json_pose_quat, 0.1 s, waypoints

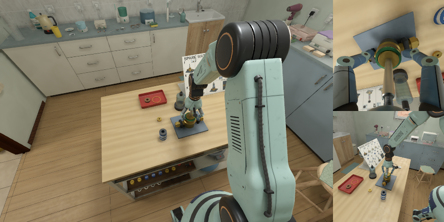R 480 -97 903, 0 -1 -100, 76 65 0, 73, tips 0 -45 147, 39 22 146, -38 22 147. Base. Camera 43 187 1553, 60 -19 -77, -30 -96 0
{"arm": {"position": [0.480, -0.097, 0.903], "rotation": [0.002, 0.421, 0.907, -0.002], "gripper": 0.073, "thumb": [0.000, -0.045, 0.147], "index": [0.039, 0.022, 0.146], "middle": [-0.038, 0.022, 0.147]}, "base": [0.000, 0.000, 0.000]}

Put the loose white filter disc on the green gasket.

{"arm": {"rotation": [0.001, 0.425, 0.905, -0.001], "gripper": 0.074, "middle": [-0.039, 0.022, 0.147]}, "base": [0.000, 0.000, -0.001]}
